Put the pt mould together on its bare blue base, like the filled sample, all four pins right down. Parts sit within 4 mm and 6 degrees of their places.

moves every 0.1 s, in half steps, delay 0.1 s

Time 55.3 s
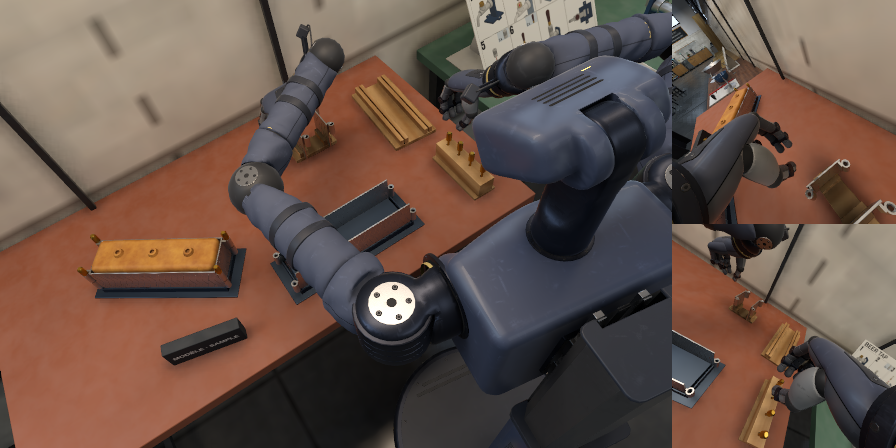C556 R539684433486599500448493585021t515529624i521565625m504565625r487565622l473567609e639652432 L441698457485597519593508537021t515471624i523435626m506435625r490460566l478461560e449662383

R595500539499506495500 L513534541504474505500
R595500539500506493500 L509536524502484504500e551498528
R594498538500506493500 L503528511502492501500
R593498540501506494500
R593500540501508494500
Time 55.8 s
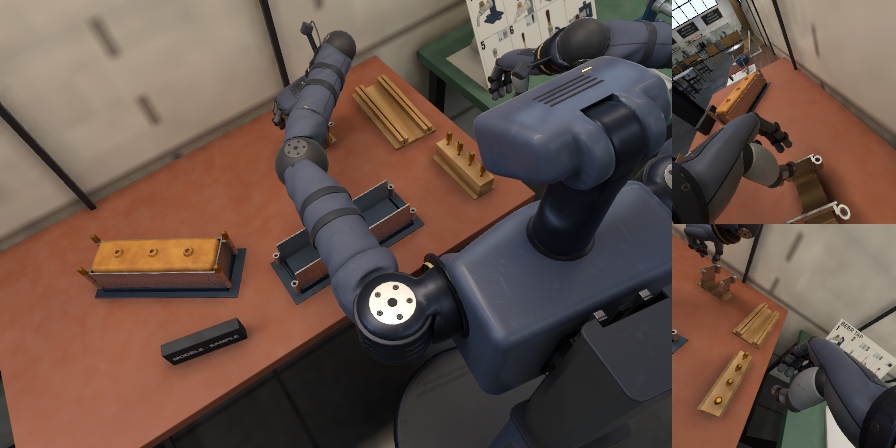C556 R565684444491600500453496588021t515529624i521565625m504565625r487565622l473567609e661657415 L443705465479596518585509553021t515471624i523435626m506435625r490460566l478461560e461663391

R594500538499508495500
R595500539499506495500
R594500541500506493500
R591500539500508493500
R586498536500508496500
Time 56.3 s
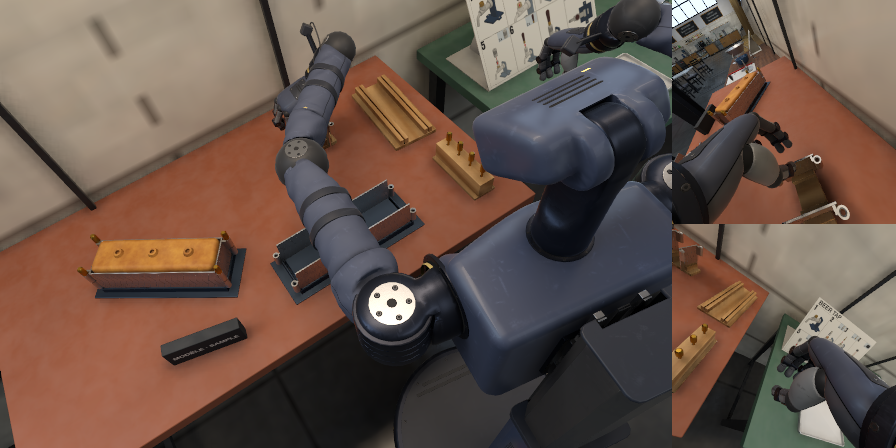C556 R591684456497600500459499591021t515529624i521565625m504565625r487565622l473567609e673659398 L443705465479596518585509552021t515471624i523435626m506435625r490460566l478461560e461662391

R573498530500506496500
R552500522
R529500513
hold
R500500500
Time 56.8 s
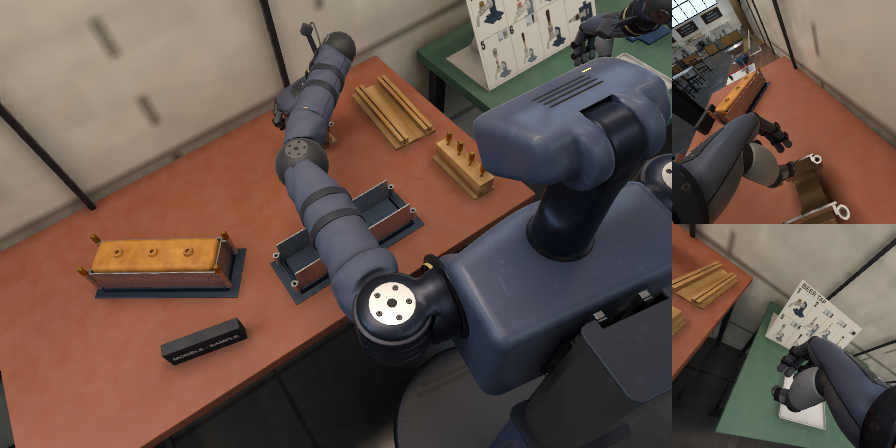C556 R606684462499600500462500592021t515529624i521565625m504565625r487565622l473567609e676660392 L443705465479596518585509552021t515471624i523435626m506435625r490460566l478461560e461663391

hold
hold
L500514500
L502528501t500496500i500505500m500504500
L502538501t500495500i500506500m500505500
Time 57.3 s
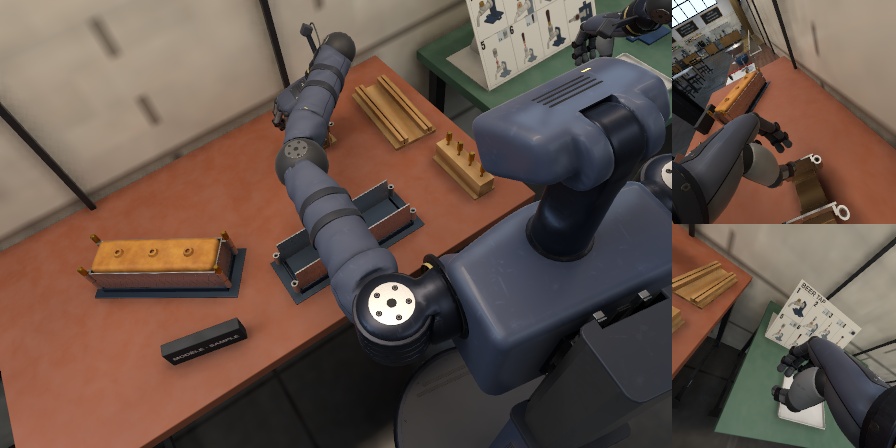C556 R606684462499600500462500592021t515529624i521565625m504565625r487565622l473567609e676660392 L443707465479596518585509552021t515471624i523435626m506435625r490460566l478461560e461664391

L500540500i500506499
L500536500t500496500i500507499m500505500
L500526500t500496500i500506500m500505500
L500514500t500496500m500505500
Lt500496500i500505500m500505500
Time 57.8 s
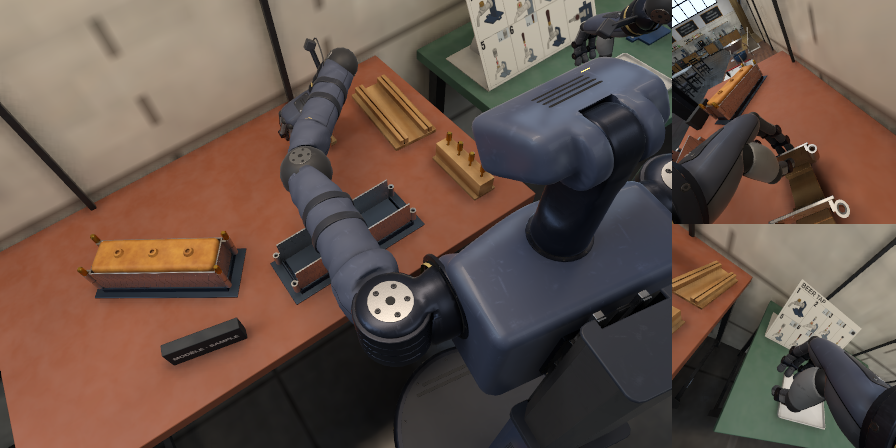C556 R606684462499600500462500592021t515529624i521565625m504565625r487565622l473567609e676660392 L443716465479596518585509552005t515464624i523445626m506443625r490460566l478461560e462669391

Lt500496500m500505500
Lt500499500i500501500m500502500
Lt502485494i498508496m500506496r500500499l501500499
Lt504470485i496515493m499513492r500500497l501500497
Lt506460476i495521489m499518488
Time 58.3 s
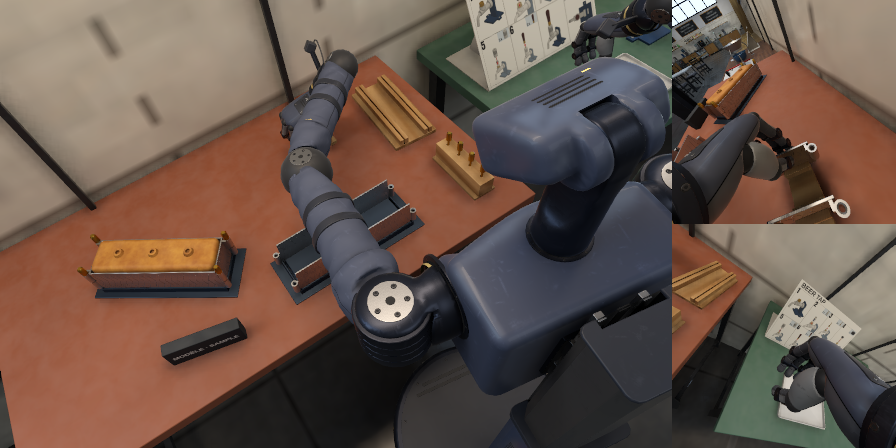C556 R606684462499600500462500592021t515529624i521565625m504565625r487565622l473567609e676660392 L443717465479596518585508552000t515460624i523448625m506447625r490460565l479461559e462669391

Lt506462477r500500497
Lt506463478i495521489m500518488r500500497l500500498
Li495522489l501500498
Lr500500497l501499498
Li494521489r500500497l500499498
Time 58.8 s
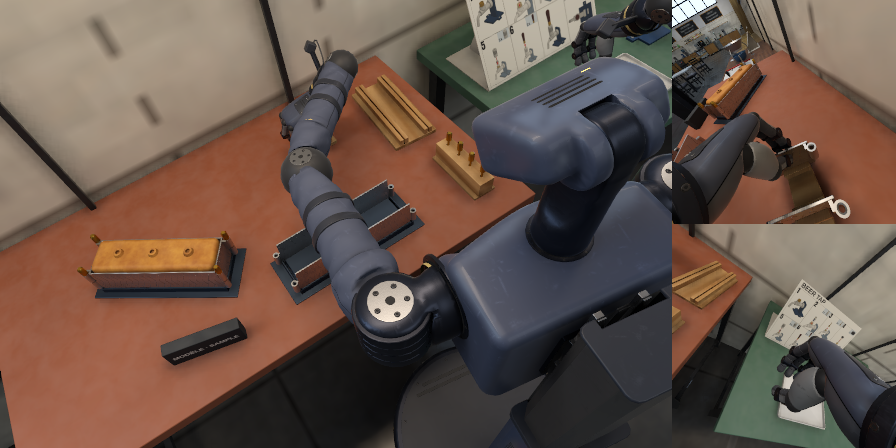C556 R606684462499600500462500592021t515529624i521565625m504565625r487565622l473567609e676660392 L443717465479596518585509552000t515459623i524448625m506448624r490460561l479460555e462669391

hold
Lm499518489r500499497l500500498
hold
Ll500499498
L501488498
L501470498r499499499
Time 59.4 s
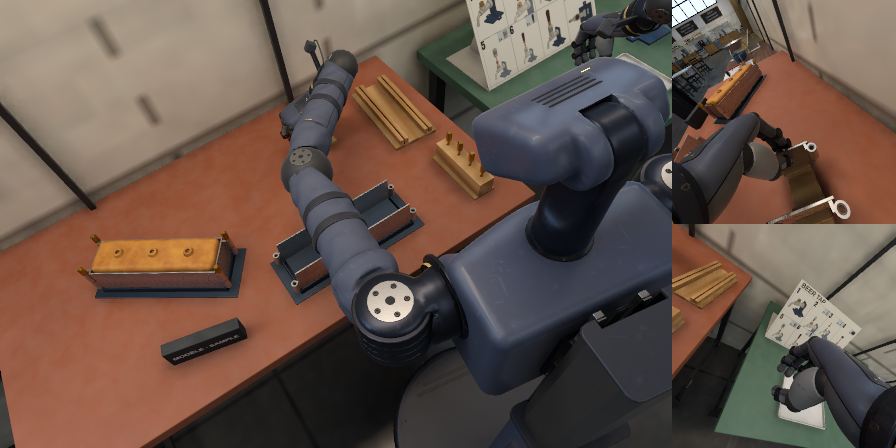C556 R606684462499600500462500592021t515529624i521565625m504565625r487565622l473567609e676660392 L443716465479596518585509552000t515459623i524448625m506448625r491459557l478459552e462668391

L500444500
L500418500
L499400497500502500500r500498499e493446496
L501396491500508500500e484438492
L500412481500516500500e463448480
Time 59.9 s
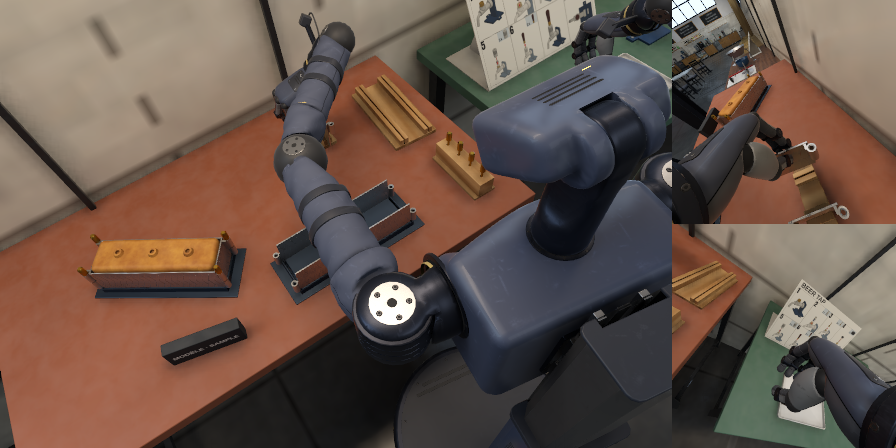C556 R606684462499600500462500592021t515529624i521565625m504565625r487565622l473567609e676659392 L444691464480596519587509549000t515459623i524448625m506448625r490457556l478458551e460656390

L498442468500526500500e436462459
L497468458500534500500e421466445
L498490454498538499500e424470440
L499498455498538499500e431482440
L501500456498536499500e439494442
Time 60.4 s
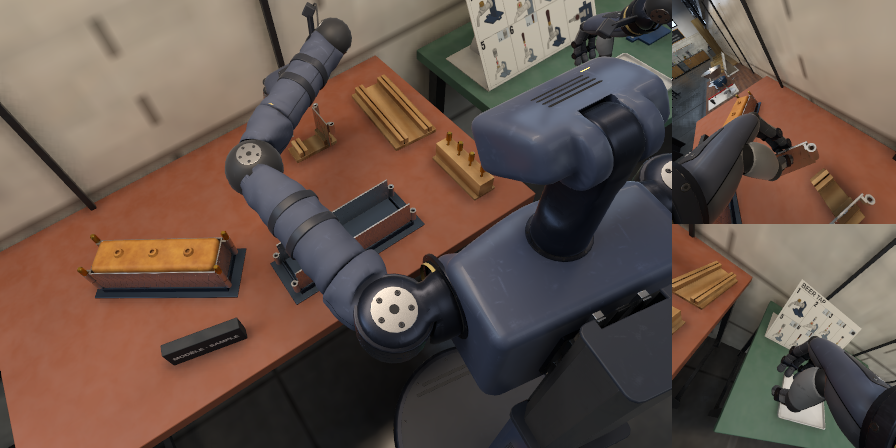C556 R606684462499600500462500592021t515529624i521565625m504565625r487565622l473567609e676660392 L443686454486596524597509521000t515459623i524448625m506448625r490457556l478459551e441648376

L500498458500536500500e443498440
L500498458501538498500
L498498457499538497500
L498500457498536499500
L500500458500536500500
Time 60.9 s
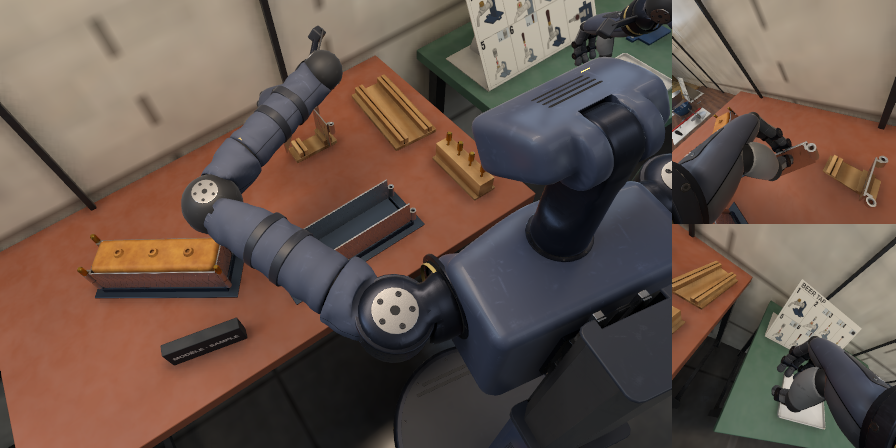C556 R606684462499600500462500592021t515529624i521565625m504565625r487565622l473567609e676660392 L444686442495596527599508486000t515459623i524448625m506448625r490457556l478459551e427649359

L499498460500538500500
L499498460500538500500
L498500457500536500500e472502431
L498500457498536499500
L500498458498538499500i494522488
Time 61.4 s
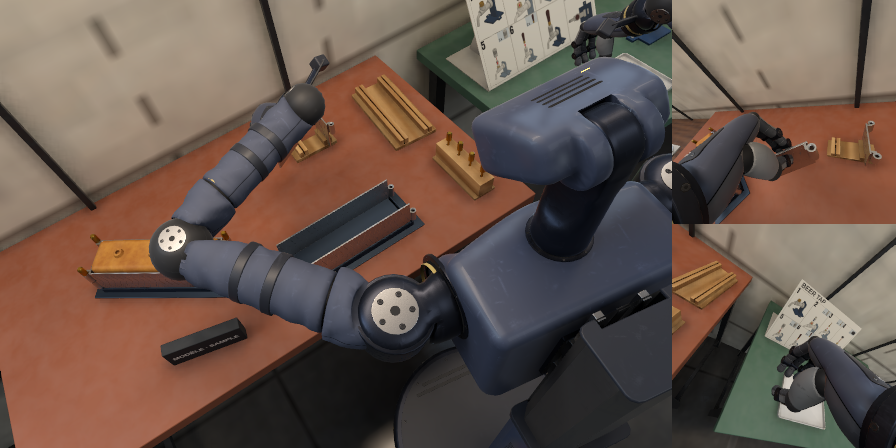C556 R606684462499600500462500592021t515529624i521565625m504565625r487565622l473567609e676660392 L444686430506596526586509450000t515459623i524448625m506448625r490457556l478459551e418651340

L500498458501538498500
L499498460501536498500
L499500460500536500500
L499500460500538500500
L499498460500538500500
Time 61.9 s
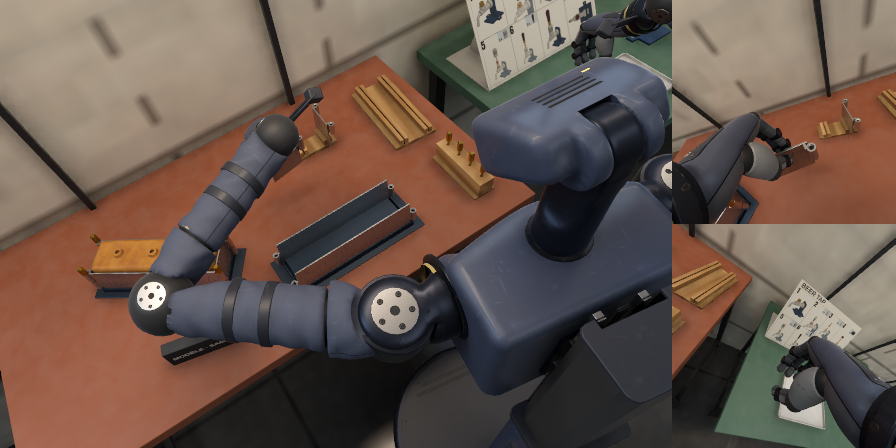C556 R606684462499600500462500592021t515529624i521565625m504565625r487565622l473567609e676660392 L444686420514596523566509425000t515459623i523448625m506448625r490457556l478459551e414655320

L500498458500538500500
L500500458498536499500
L499498460498536499500
L499498460500538500500
L499500460501538498500
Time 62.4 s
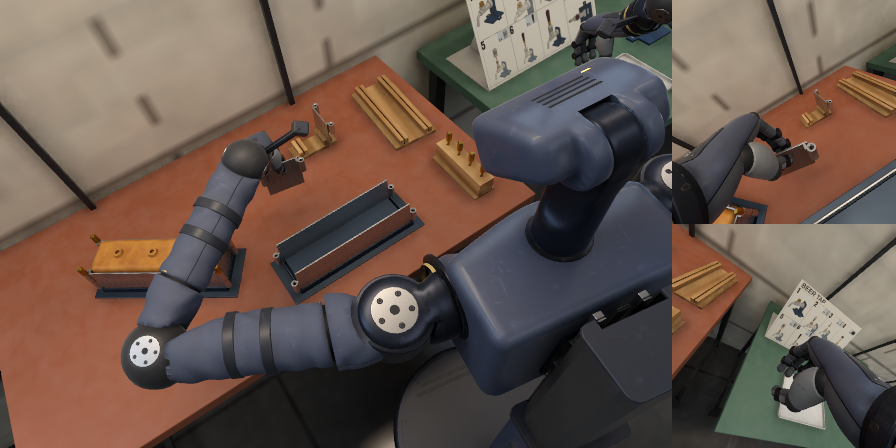C556 R606684462499600500462500592021t515529624i521565625m504565625r487565622l473567609e676660392 L445685408521596517536508407000t515459623i523448625m506448625r490457556l478459551e415658303

L499500460501538498500
L499500460500538500500
L501498461500538500500
L501498461500538500500
L501500461500538500500
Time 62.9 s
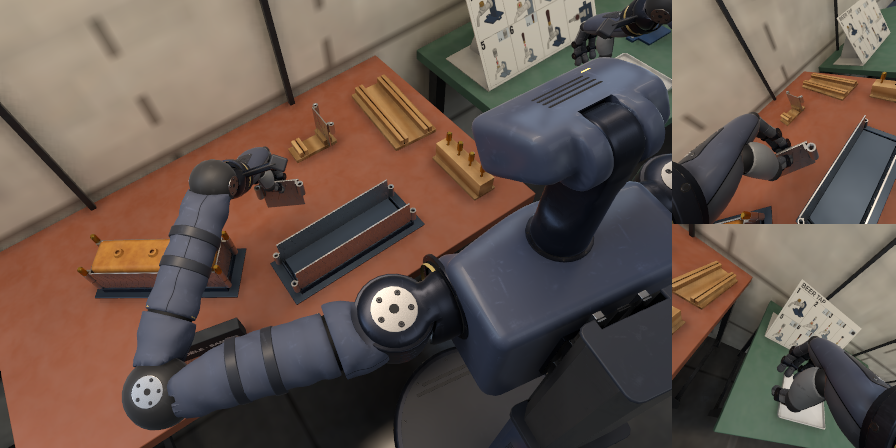C556 R606684462499600500462500592021t515529624i521565625m504565625r487565622l473567609e676660392 L445685397526596509501509400000t515459623i523448625m506448625r490457556l478459551e418660292

L499500460498536499500
L500500458498536499500
L502500459500538500500
L501500461500538500500
L501504461499538502500
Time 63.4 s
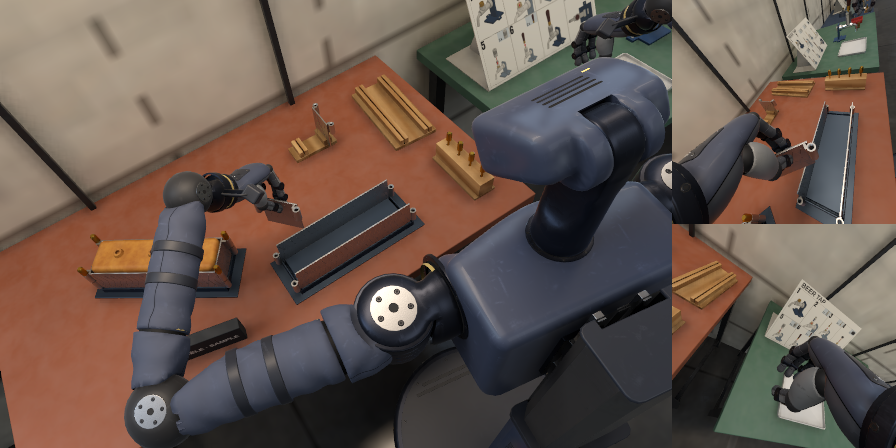C556 R606684462499600500462500592021t515529624i521565625m504565625r487565622l473567609e676660392 L445686385528596499466509406000t515459623i523448625m506448625r490457556l478459551e419660287

L502516462499536502500
L501530463500534500500
L499540471498528499500
L500540484498516499500
L501530494
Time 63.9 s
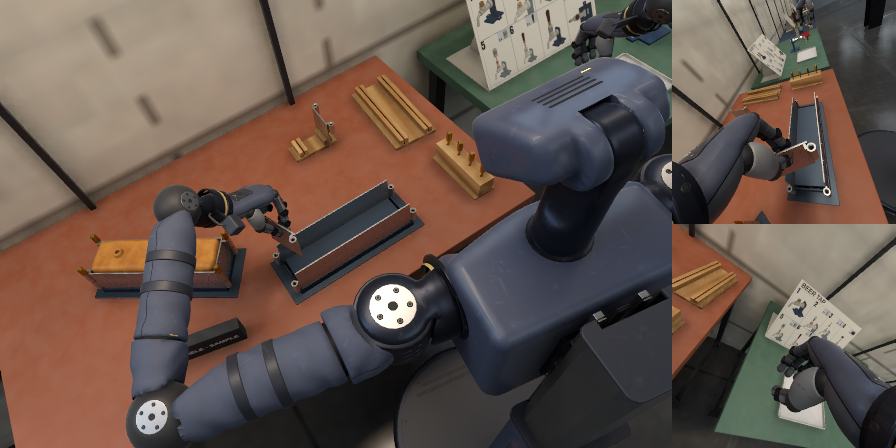C556 R606684462499600500462500592021t515529624i521565625m504565625r487565622l473567609e676660392 L446694377526596491442508419000t515459623i523448625m506448625r490457556l478459551e420661285

L501514498
hold
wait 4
L500498500
hold
Lt505464479
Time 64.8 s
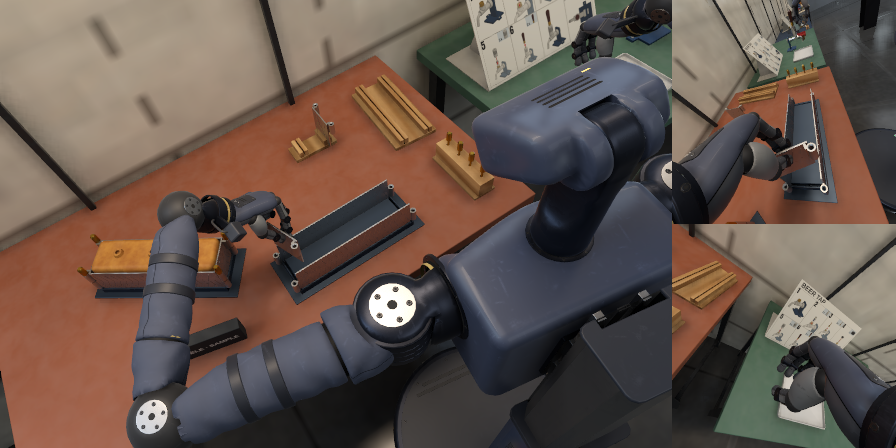C556 R606684462499600500462500592021t515529624i521565625m504565625r487565622l473567609e676660392 L446696376526596491442508419000t515459623i523448625m506448625r490457556l478459551e420661285

hold
hold
hold
L500500500
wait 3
L502508501502498497500
L503518499501496494500
L503522499
L501522498501500498500
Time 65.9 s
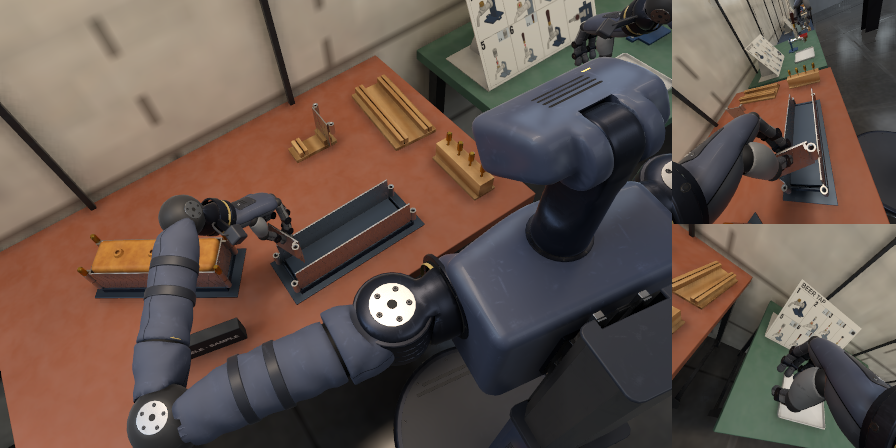C556 R606684462499600500462500592021t515529624i521565625m504565625r487565622l473567609e676660392 L446698377529595492444510418000t515459623i523448625m506448625r490457556l478459551e421661284

L497524498500514500500
L493524496500526500500
L489526495500532500500
L489526495500532500500
L491526495500532500500
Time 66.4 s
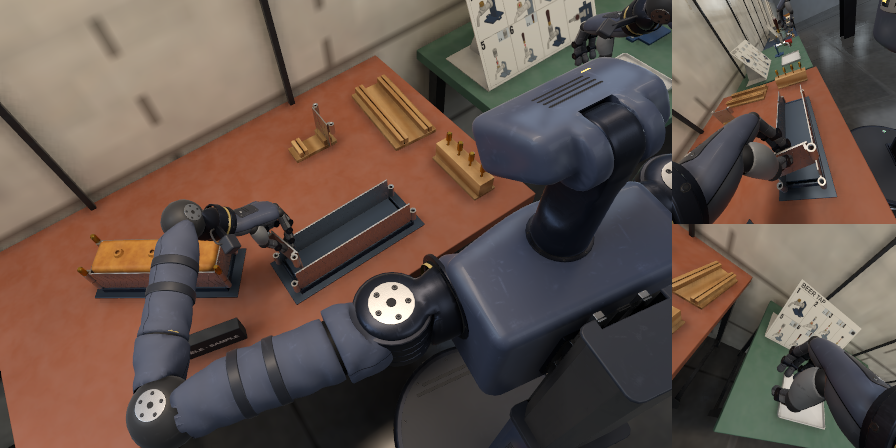C556 R606684462499600500462500592021t515529624i521565625m504565625r487565622l473567609e676660392 L444706375527595487427511432000t515459623i523448625m506448625r490457556l478459551e418662290

L493524493500530500500
L495514497500518500500
L498504499
hold
hold
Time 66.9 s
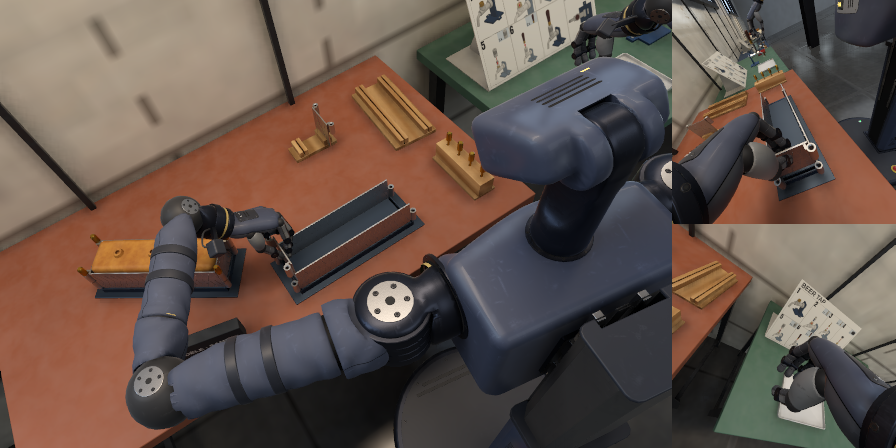C556 R606684462499600500462500592021t515529624i521565625m504565625r487565622l473567609e676660392 L443710374525595483418511443000t515459623i523448625m506448625r490457556l478459551e417662294

hold
hold
L500510500
L500520500
L500522500
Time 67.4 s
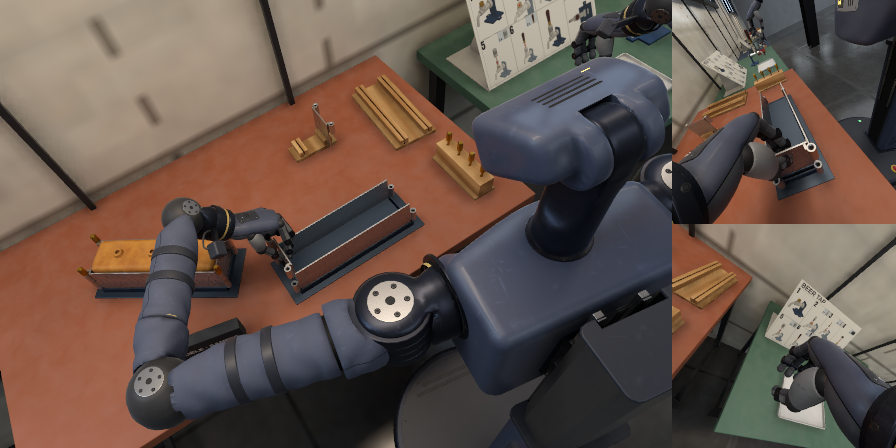C556 R606684462499600500462500592021t515529624i521565625m504565625r487565622l473567609e676660392 L443712374525595483419511443000t515459623i523448625m506448625r490457556l478459551e417662294

L500518500
L500514500
L500514500
L501516498
L501516498
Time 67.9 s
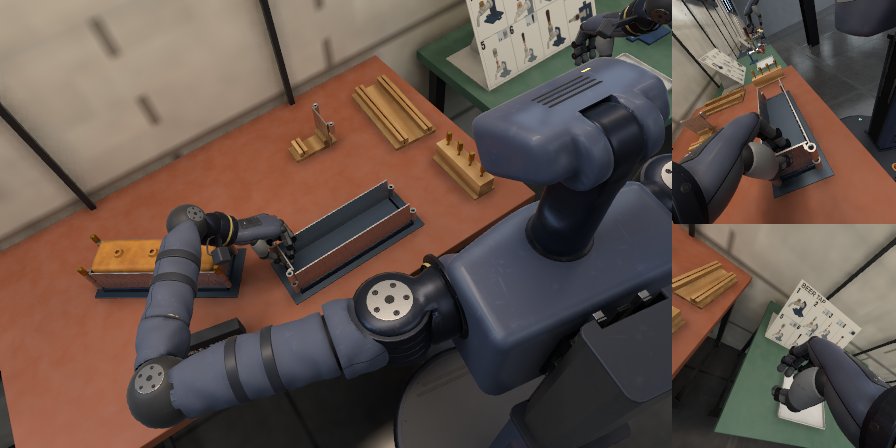C556 R606684462499600500462500592021t515529624i521565625m504565625r487565622l473567609e676660392 L443717374525595483419511443000t515459623i523448625m506448625r490457556l478459551e417663294

L500514500
L502510501
L502506501
hold
hold
hold
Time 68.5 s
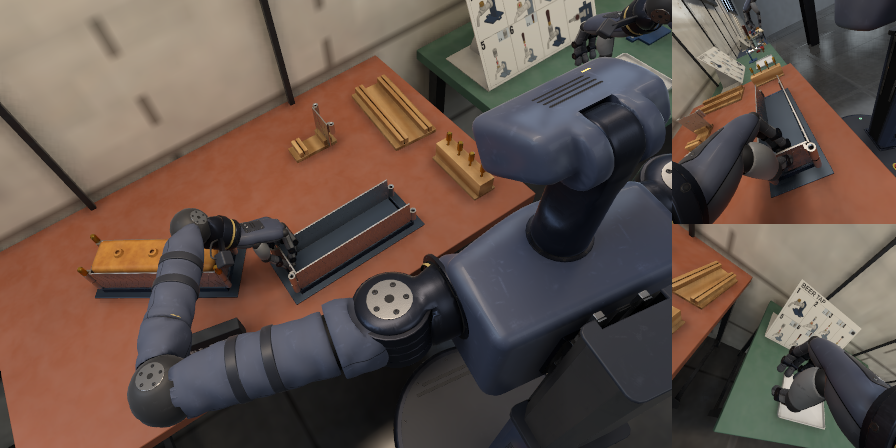C556 R606684462499600500462500592021t515529624i521565625m504565625r487565622l473567609e676660392 L443719374525595483419511443000t515459623i523448625m506448625r490457556l478459551e417663295

hold
Lt502481492i498512495m500509496
Lt499500500i500501500m500501500
Lt500501500i500498500m500499500
Lt500502500i500497500m499497500
Lt500503499i500496499m500496499
Lt500507500i500490500m500492500r500501502l500501502
Lt500510500i500490500m500491500r500504504l500501504
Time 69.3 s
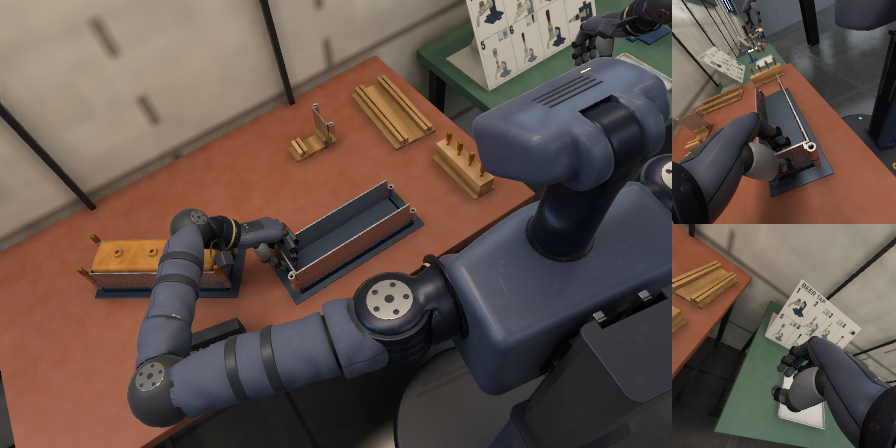C556 R606684462499600500462500592021t515529624i521565625m504565625r487565622l473567609e676660392 L443719374525595483419511443007t515464623i523443625m506443625r490457556l478459552e417663295

Lt500507501m500493501r500501505l500501503
Lr500501503l501502503
Lm501499500r500499504l501502503
Lm501499500l501501503
Lr500499503
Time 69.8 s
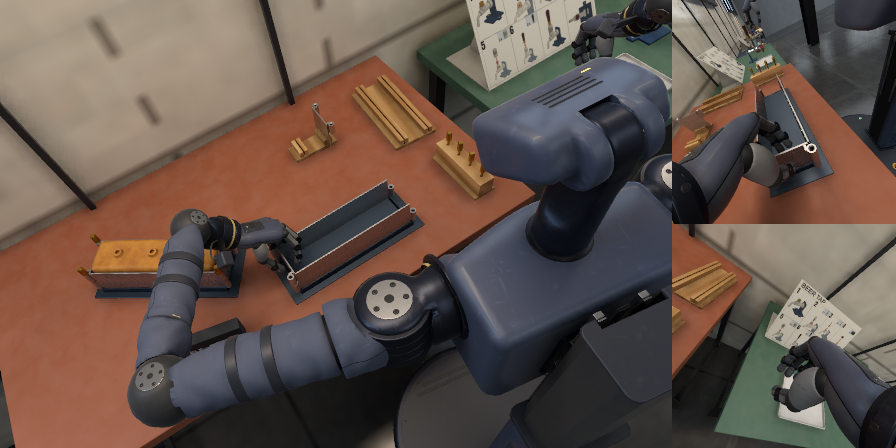C556 R606684462499600500462500592021t515529624i521565625m504565625r487565622l473567609e676660392 L443719374525595483419511443021t515471624i524435625m506436625r490459562l479461557e417663295

L500498500r500500502l500500502
hold
L500490500r500501501
L500474500r500501501
L500452500
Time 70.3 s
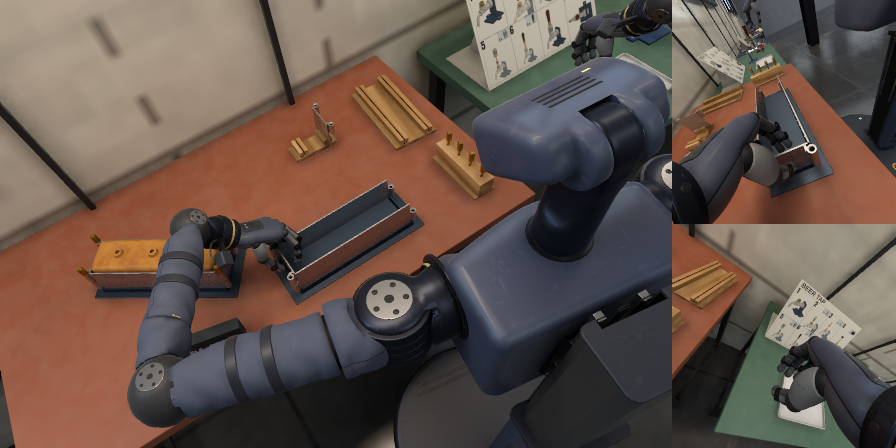C556 R606684462499600500462500592021t515529624i521565625m504565625r487565622l473567609e676660392 L443717374525595483419511443021t515471624i524435625m507435625r490459565l478461559e417663294

L500428500r500501501
L504422521502500504500r500500501
L511436556507500507500
L515460584509502508500
L516480596512502507500
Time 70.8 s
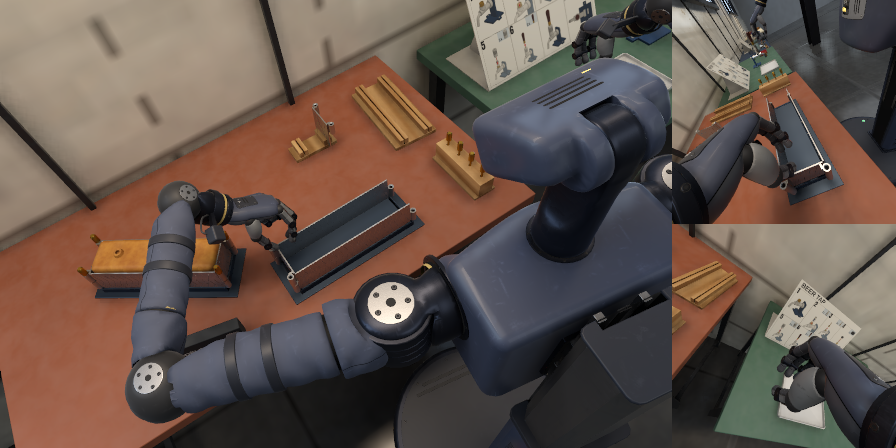C556 R606683462499600500462499592021t515529624i521565625m504565625r487565622l473567609e676660392 L444700382521597487418510444021t515471624i524435625m507435625r490460566l479461559e415662302

Re498500499 L519492600514502508500e492494582
L520496599513502510500e497492582
L518498598514500511500e501494583
L517502599515500509500e506498579
L517502602515502509500e510498579
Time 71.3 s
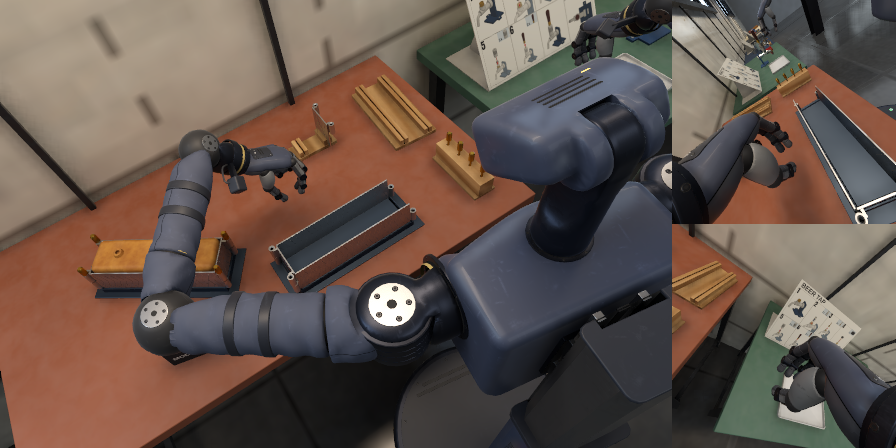C556 R606684462499600500462500592021t515529624i521565625m504565625r487565622l473567609e676660392 L449698410513599498416510446021t515471624i524435625m507435625r490460566l479461559e415660325

L517502602514502508500e516500582
L517500599514502508500e520500582
L517502599515500509500e525496578
L517502599514500511500
L517502599514502511500
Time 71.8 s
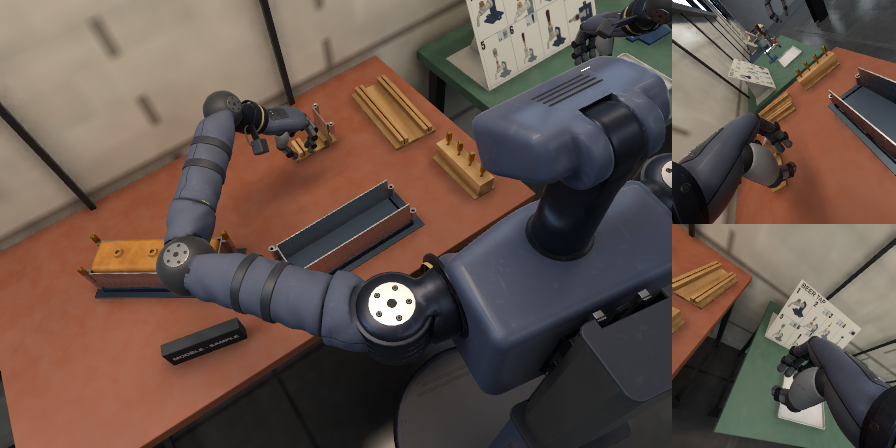C556 R606684462499600500462500592021t515529624i521565625m504565625r487565622l473567609e676660392 L453699438505599510415509449021t515471624i524435625m507435625r490460566l479461559e421660349

L517502602515502509500
L517506599515500509500
L515512594515500509500e548504571
L514520588514502508500e551506566
L511528567512502507500e542508554
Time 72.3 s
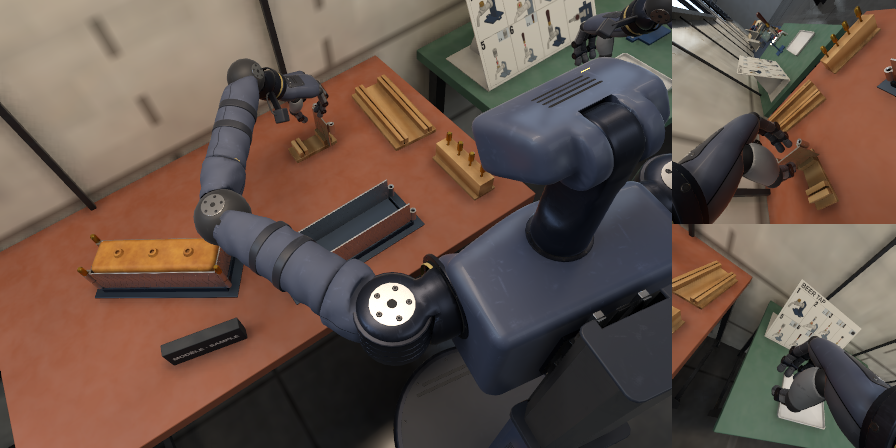C556 R606684462499600500462500592021t515529624i521565625m504565625r487565622l473567609e676659392 L457701468496597523413508451021t515471624i524435625m507435625r490460566l479461559e434661370

L506532541e527514528
L499526518
hold
L498502499
L501500498502500501500
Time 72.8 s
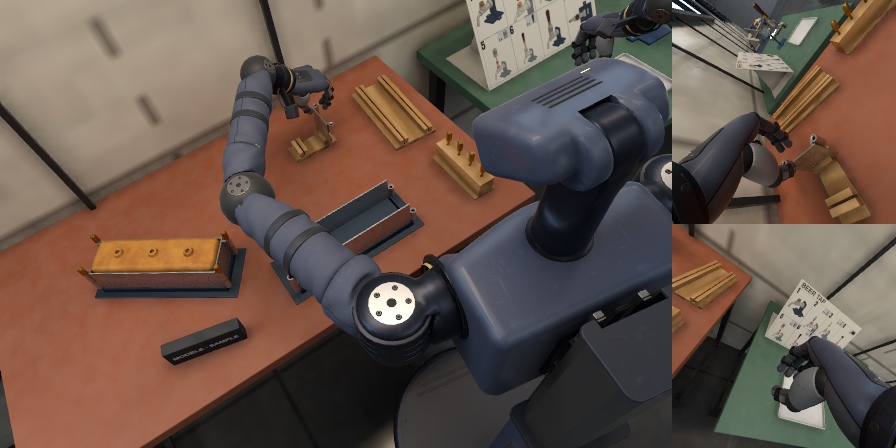C556 R606684462499600500462500592021t515529624i521565625m504565625r487565622l473567609e676660392 L458706474495596526413508452021t515471624i524435625m507435625r490460566l479461559e438663374

hold
hold
hold
L500512500
L500526500t500496500i500504500m500504500
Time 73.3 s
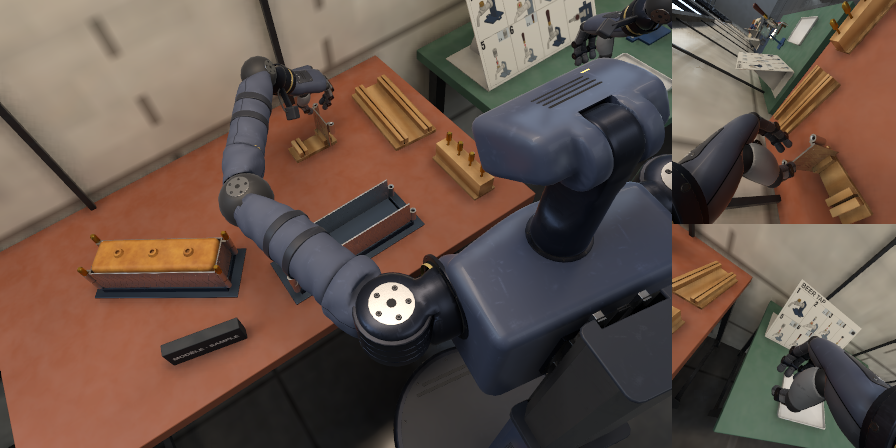C556 R606684462499600500462500592021t515529624i521565625m504565625r487565622l473567609e676660392 L458707474494596527413508452021t515471624i524435625m507435625r490460566l479461559e437664374

L502536501t500495500i500505500m500505500
L500538500i500505500m500505500
L500536500t500495500i500505500m500505500
L500526500t500496500i500505500m500505500
L501514498t500496500i500506500m500505500
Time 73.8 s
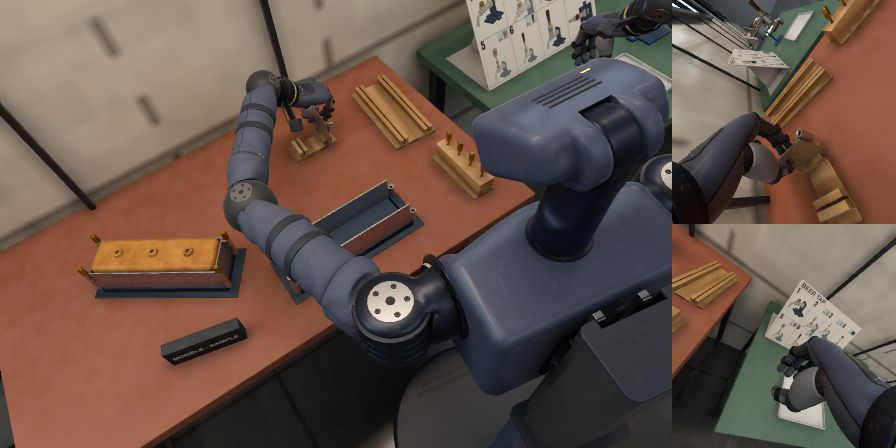C556 R606684462499600500462500592021t515529624i521565625m504565625r487565622l473567609e676660392 L458716474494596526413508452008t515465624i524442626m507442625r490460566l479461559e438669374

L500504500t500495500i500506500m500505500
Li500506500m500505500
Lt500495500m500504500
L498500499t502485494i498508496m499507496r500500499
Lt504470485i496515492m498513491r500500497l501499498
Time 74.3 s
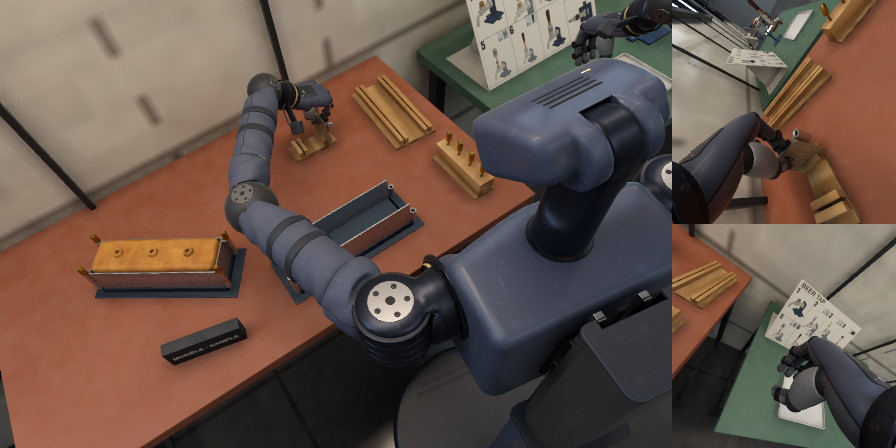C556 R606684462499600500462500592021t515529624i521565625m504565625r487565622l473567609e676660392 L458716474494596527413508452000t515462625i524448626m507447626r490460566l479461559e438669374

Lt506459475i494520488m498519487
Lt506461476i494520489r500500497l501499497
Lr500500497
Lt506462477i494521490l500500498
Li494521489r500500497l500500498
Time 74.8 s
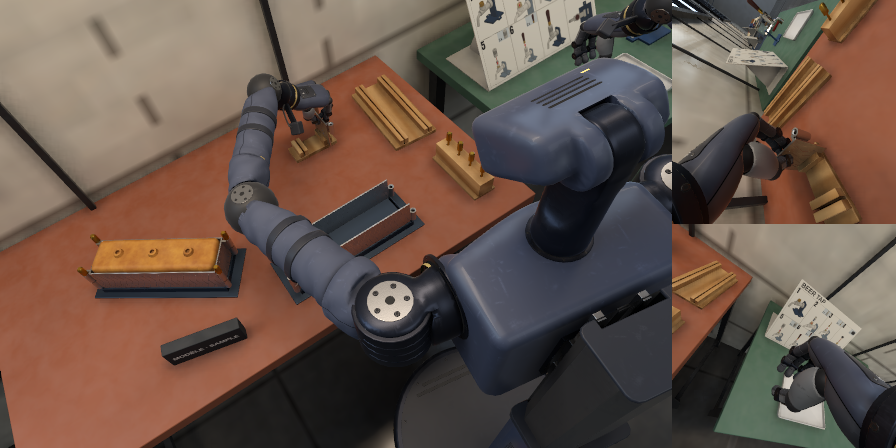C556 R606684462499600500462500592021t515529624i521565625m504565625r487565622l473567609e676660392 L458717474494596527413508452000t515459624i524448625m506448625r490460562l479460556e438669374

L501496498
Lr500500497l500499498
L500498500
Lr500499497l500499498
hold
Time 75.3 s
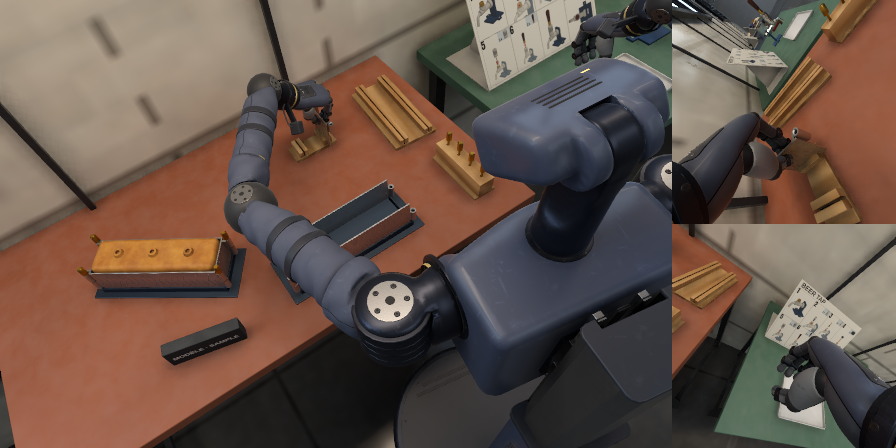C556 R606684462499600500462500592021t515529624i521565625m504565625r487565622l473567609e676660392 L458716474494596527413508452000t515459624i524448625m506448625r491459558l479459552e438669374

L500490500
L500474500r499499499l500499499
L501448498
L501424498e497458501
L502408497500502500500t505462478i493522489m499518489r500498499e500450500
